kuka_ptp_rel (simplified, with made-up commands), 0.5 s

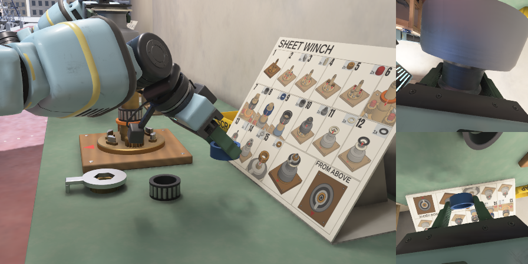R joints 120 54 -89 93 -117 51 -143, 700 -304 895, 69 14 -71, -19 98 0, 51. L joints 98 56 -34 79 136 -78 -54, 581 301 1099, 19 -96 -21, 98 20 -1, 81. Torso joints 322. Base. Camera 459 -929 1110, 29 92 -27, 96 -29 1

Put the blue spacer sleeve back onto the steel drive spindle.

R: PTP_REL {A1 7.37, A2 -3.83, A3 4.26, A4 6.89, A5 4.04, A6 11.46, A7 3.22}
R: GRIP(41.0)
L: GRIP(71.3)
